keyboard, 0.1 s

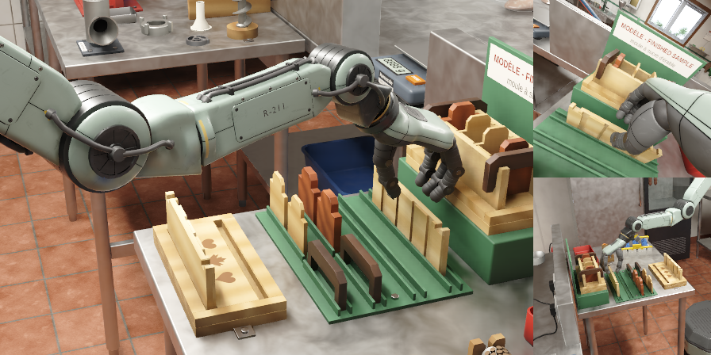R 208 598 1159, 4 98 20, 94 -10 32, 29, tips 20 32 148, 27 79 150, 6 80 149, -16 80 146. Base. Camera 694, 0 45 89, 100 0 0

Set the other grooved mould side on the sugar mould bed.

> f9 x8 index 0 -1 0 ring 0 -1 0
